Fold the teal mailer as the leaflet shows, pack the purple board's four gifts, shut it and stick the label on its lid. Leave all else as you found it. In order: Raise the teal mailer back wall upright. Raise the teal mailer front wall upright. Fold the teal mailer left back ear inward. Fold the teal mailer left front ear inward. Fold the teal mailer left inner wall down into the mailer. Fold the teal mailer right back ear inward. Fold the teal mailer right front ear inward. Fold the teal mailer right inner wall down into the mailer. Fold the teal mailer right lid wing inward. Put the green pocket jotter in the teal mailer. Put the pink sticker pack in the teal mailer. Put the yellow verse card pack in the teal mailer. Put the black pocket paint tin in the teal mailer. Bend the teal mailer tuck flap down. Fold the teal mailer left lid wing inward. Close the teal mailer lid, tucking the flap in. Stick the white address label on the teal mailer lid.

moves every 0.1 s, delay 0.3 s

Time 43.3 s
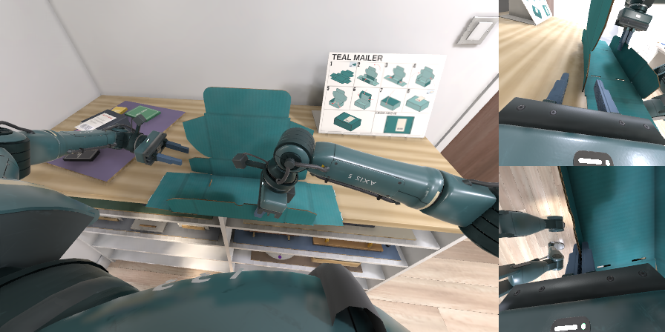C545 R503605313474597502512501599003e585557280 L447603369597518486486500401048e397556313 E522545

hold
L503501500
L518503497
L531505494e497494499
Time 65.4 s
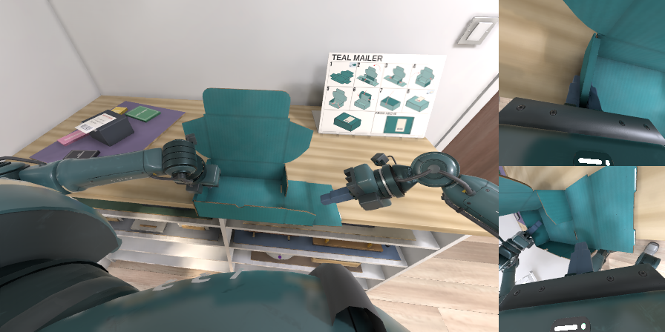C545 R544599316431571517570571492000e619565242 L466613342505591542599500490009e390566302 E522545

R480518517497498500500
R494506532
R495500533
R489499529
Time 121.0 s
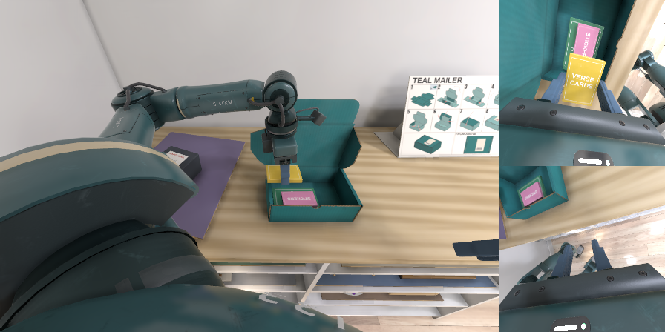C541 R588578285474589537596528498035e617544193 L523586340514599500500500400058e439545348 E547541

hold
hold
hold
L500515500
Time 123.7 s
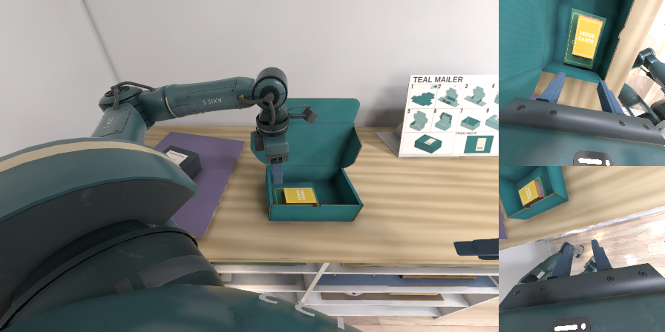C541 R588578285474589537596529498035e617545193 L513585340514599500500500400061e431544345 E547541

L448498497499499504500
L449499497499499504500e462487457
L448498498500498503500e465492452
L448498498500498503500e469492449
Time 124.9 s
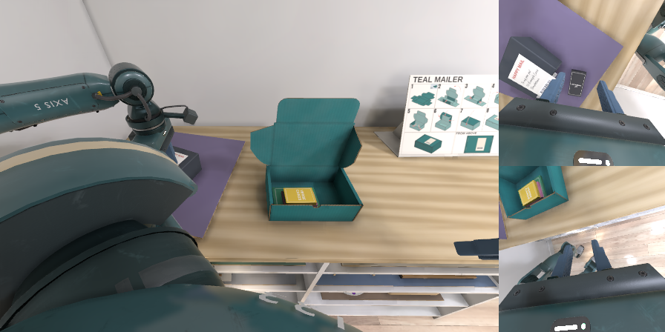C541 R588578285474589537596529498035e617545193 L443582337504600500505500400061e386529283 E547541

L474536500
L488542500e500507499
L497528500500501501500e499507502
hold
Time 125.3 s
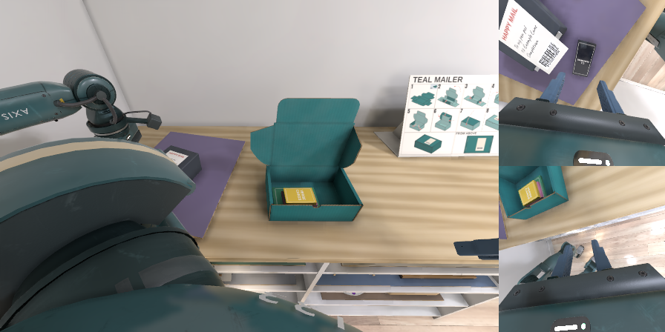C541 R588578285474589537596528498035e617545193 L426587337501600500507500400061e385529273 E547541

hold
hold
L504519500500500500511
L507537499
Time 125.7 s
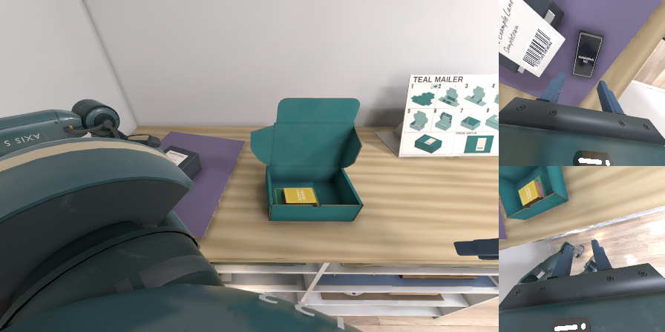C541 R588578285474589537596528498035e617545193 L423599337500600500507500400061e385532273 E547541

L505535499e500508511
L502525499e500508507
L501516499
L500508500
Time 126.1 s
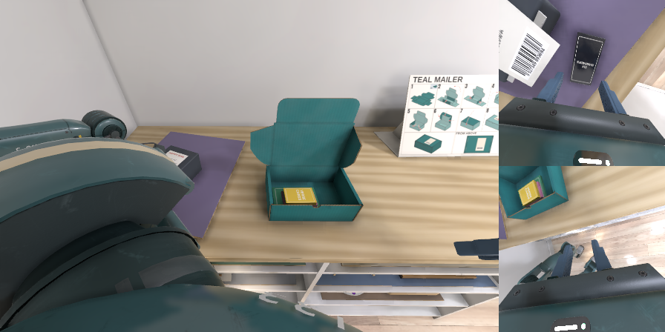C541 R588578285474589537596528498035e617545193 L424607337500600500507500400071e385533275 E547541

L500503500
L500501500
hold
L500500500500500500497
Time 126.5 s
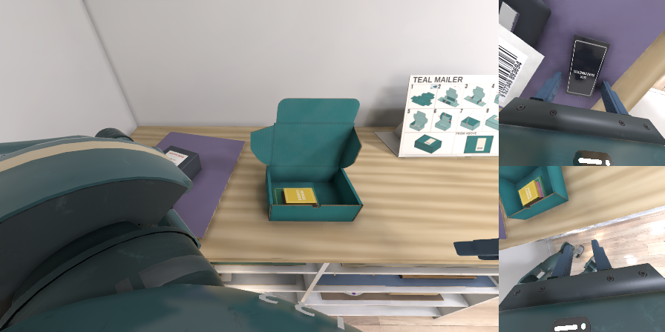C541 R588578285474589537596528498035e617545193 L425615336500600500507500400072e385535277 E547541

hold
L500500500500500500497
hold
L500500500500500500497
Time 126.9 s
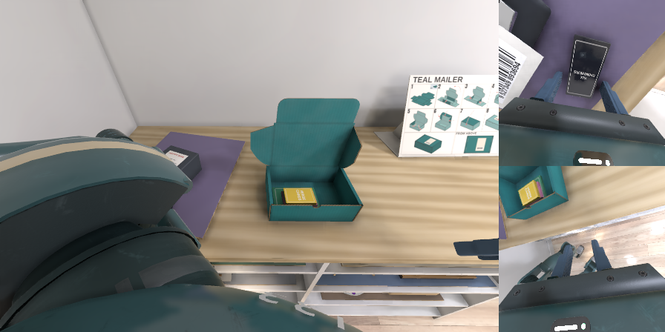C541 R588578285474589537596528498035e617545193 L425615336500600500507500400069e385535277 E547541

hold
L500500500500500500497
hold
L500500500500500500497
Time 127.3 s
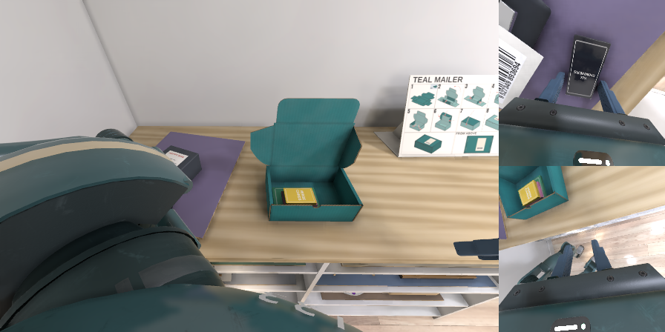C541 R588578285474589537596528498035e617545193 L425615336500600500507500400063e385535277 E547541

hold
L500500500500500500497
hold
L500500500500500500497
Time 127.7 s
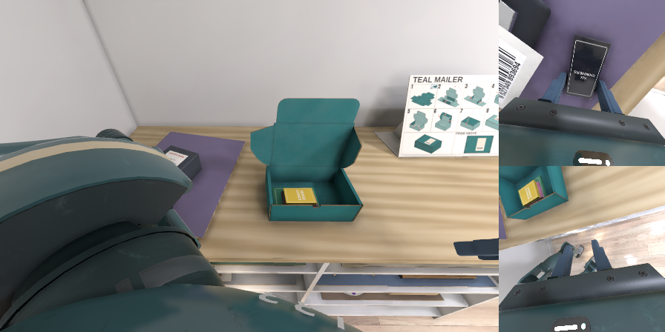C541 R588578285474589537596528498035e617545193 L425615336500600500507500400057e385535277 E547541

hold
L500500500500500500497
hold
hold
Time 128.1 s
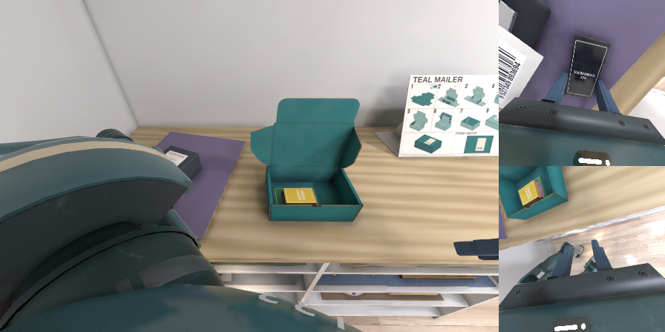C541 R588578285474589537596528498035e617545193 L425615336500600500507500400051e385535277 E547541

hold
L500489500
L500476500
L500461500e500494489
L501451500e501493490
L504447500e501491494
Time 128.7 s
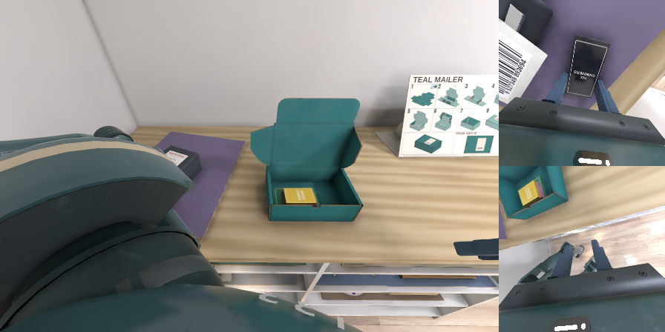C541 R588578285474589537596528498035e617545193 L425612336500600500507500400050e385534277 E547541

L511449500e501493503
L527462501
L543478501500501500500
L553492502
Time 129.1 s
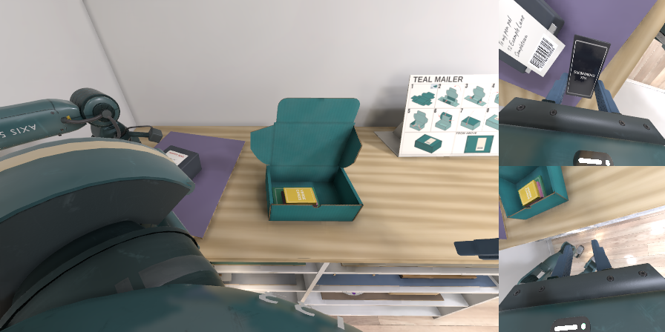C541 R588578285474589537596528498035e617545193 L427588337500600500506500400050e385530274 E547541

L555501502500501499500
L556504502500501499500e513507557
L556504502500501499500
L556503503500502499500
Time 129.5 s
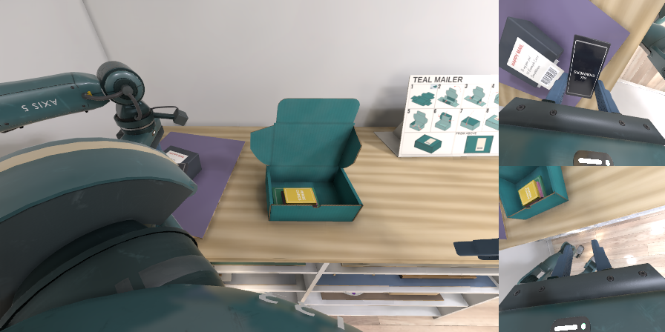C541 R588578285474589537596528498035e617545193 L444582337499600500505500400050e386528286 E547541

L556503502
L556503503500501499500
L555503503
L556502503500501499500
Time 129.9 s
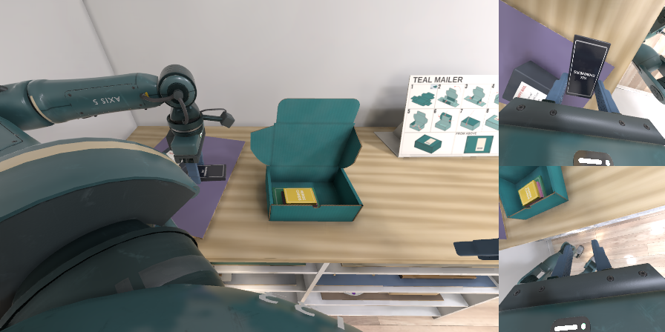C541 R588578285474589537596528498035e617545193 L472584338499600500503500400050e399533319 E547541

L555502503
L556502503500501499500
L555502503
L555502504500501499500e556510521
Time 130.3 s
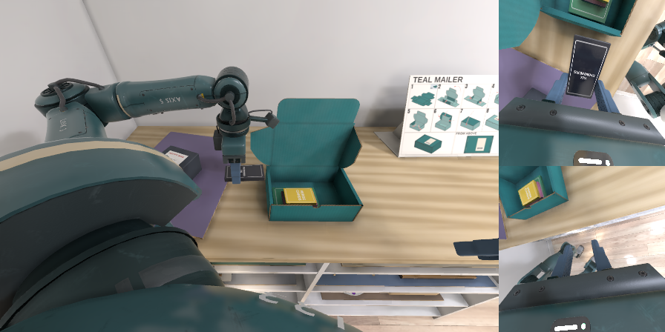C541 R588578285474589537596528498035e617545193 L496585339499600500502500400050e422542340 E547541

L554504504
L548513503
L538522503
L521517502
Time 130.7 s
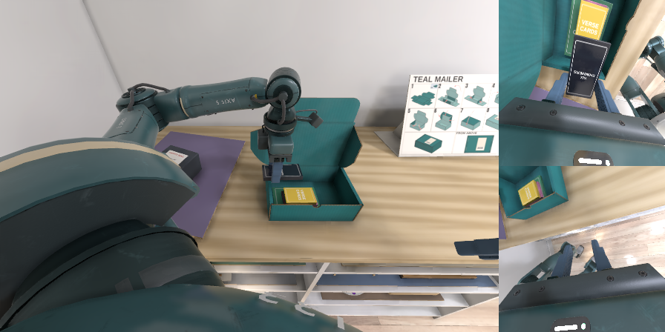C541 R588577285474589537596528498035e617544193 L520585340500600500501500400050e447546350 E547541

L506507501
L500501500
hold
L500502500
